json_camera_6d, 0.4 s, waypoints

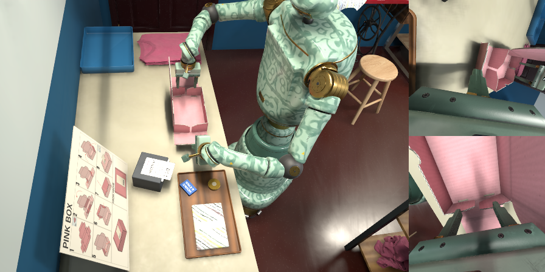R -85 -242 1505, -11 60 79, -99 4 -16, 71. L -40 44 1308, -36 -10 93, -3 -99 -12, 0. Base. Camera 1123, 10 -60 -79
{"right": {"position": [-0.085, -0.242, 1.505], "rotation": [0.127, 0.796, -0.592, -0.986, 0.038, -0.161], "gripper": 0.071}, "left": {"position": [-0.040, 0.044, 1.308], "rotation": [-0.934, 0.065, -0.352, -0.026, -0.993, -0.116], "gripper": 0.000}, "base": [0.000, 0.000, 0.000]}

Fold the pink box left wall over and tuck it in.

{"right": {"position": [-0.086, -0.236, 1.515], "rotation": [0.123, 0.796, -0.593, -0.988, 0.042, -0.148], "gripper": 0.072}, "left": {"position": [-0.047, 0.037, 1.350], "rotation": [-0.935, 0.069, -0.348, -0.022, -0.990, -0.136], "gripper": 0.000}, "base": [0.000, 0.000, 0.000]}
